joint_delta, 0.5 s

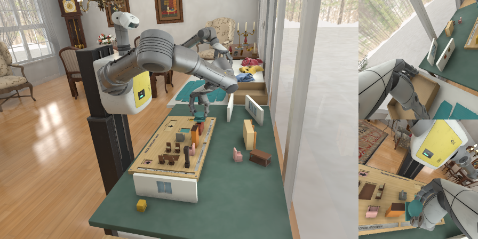R joints 106 61 -114 105 -33 70 67, 446 -136 168, 0 0 -100, -88 48 0, 42, tips 14 20 134, 26 78 136, 7 79 135, -11 46 60. L joints -6 81 34 115 99 -83 -8, 473 540 236, 0 0 -100, -87 50 0, 104, tips 9 10 133, 25 -112 135, 7 -113 135, -11 -113 131. Torso joints 638. Base. Camera 645 -1125 596, -26 87 -41, 96 25 -8

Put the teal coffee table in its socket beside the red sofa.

R483398491606481311604485t502529493i498485497m500486496r500500500 L500501500500500500500500t500500500 B500500500
